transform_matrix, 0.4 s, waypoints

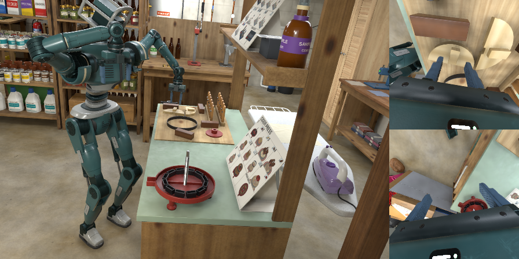R 372 -239 409, 0 0 -100, 26 97 0, 110. L 194 471 84, 9 -19 -98, 90 43 0, 50. Base. Camera 1373 -1185 798, -47 78 -41, 83 55 9
right matrix: -0.966 0.258 -0.002 0.372 0.258 0.966 -0.003 -0.239 0.001 -0.003 -1.000 0.409; gripper: 0.110
left matrix: -0.424 0.901 0.094 0.194 0.881 0.435 -0.187 0.471 -0.209 0.004 -0.978 0.084; gripper: 0.050
base: 0.000 0.000 0.000

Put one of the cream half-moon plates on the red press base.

left matrix: -0.417 0.904 0.093 0.193 0.885 0.427 -0.184 0.470 -0.206 0.005 -0.979 0.040; gripper: 0.010
